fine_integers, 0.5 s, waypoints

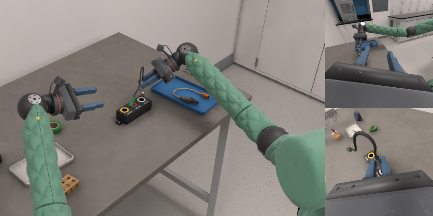R 935 -646 969, 49 72 -49, 83 -56 0, 15. L 884 -321 1107, -41 -90 -15, -85 43 -30, 50. Camera 43 617 2000, 43 -68 -59, -83 -56 5
93485,-64643,96945,-20972,-11061,-12173,1533,88412,-32087,110667,7491,-16850,10552,5011

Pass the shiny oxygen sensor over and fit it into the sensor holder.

93682,-64654,96029,-20971,-11050,-12178,0,88422,-32094,110668,7486,-16850,10560,5011
